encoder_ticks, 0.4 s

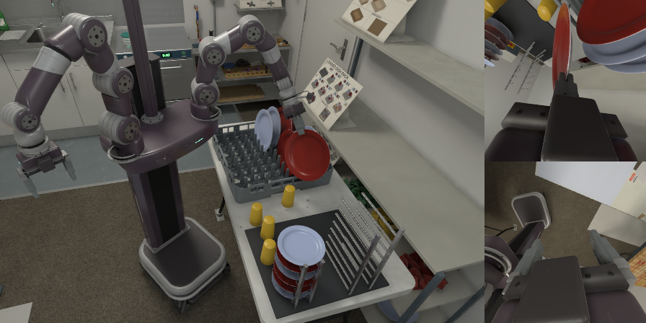R joints 75 -8 13 122 0 52 -75, 127 -445 440, 0 -1 -100, 0 -100 1, 94. L joints 57 13 39 101 -103 -35 -118, 380 457 317, 62 -8 -78, -8 98 -16, 4. Torso joints 804. Base. Camera 955 -538 1083, -52 56 -65, 72 70 3
2906,1959,2199,3436,2046,2643,1191,94,2702,2192,2486,3196,878,1647,706,4,804,0,0,2048

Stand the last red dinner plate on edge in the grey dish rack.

2907,1959,2199,3435,2046,2643,1190,94,2806,2102,2456,3275,668,1623,614,0,804,0,0,2048
